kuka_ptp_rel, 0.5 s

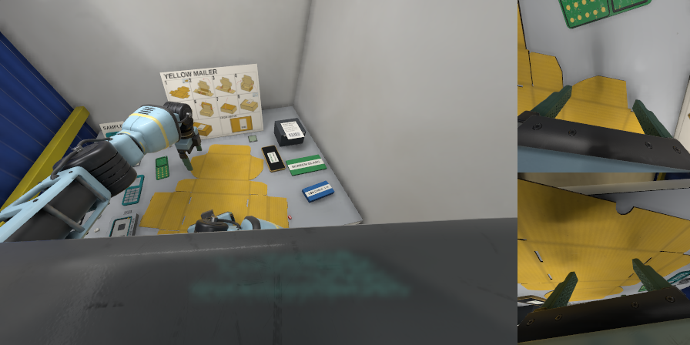R joints 36 -4 -77 103 -2 -96 60, 308 134 890, 53 19 -83, -34 94 0, 99. L joints 78 15 -75 33 -108 84 99, 597 245 888, -6 1 -100, 99 -14 -7, 110. Torso joints 519. Base. Camera 83 -4 1436, 61 -3 -79, -5 -100 0

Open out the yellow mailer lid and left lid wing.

R: PTP_REL {A1 0.13, A2 -0.39, A3 0.89, A4 -0.47, A5 1.26, A6 -0.71, A7 -0.51}
L: PTP_REL {A1 0.08, A2 -0.62, A3 -0.08, A4 -1.08, A5 -0.18, A6 -0.09, A7 1.78}
